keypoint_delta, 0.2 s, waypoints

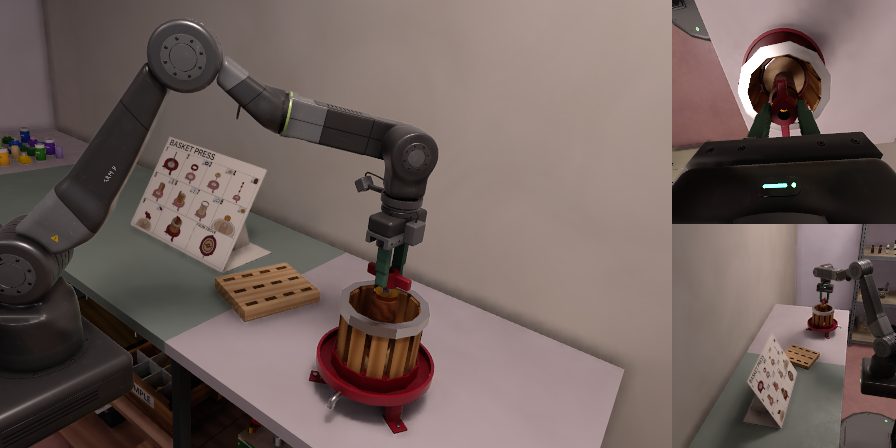R 138 396 760, 0 100 0, 66 0 75, 35. Base. Camera 643, 4 38 93, 99 -11 0

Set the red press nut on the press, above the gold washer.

R500501501494500523505500474 B500500500
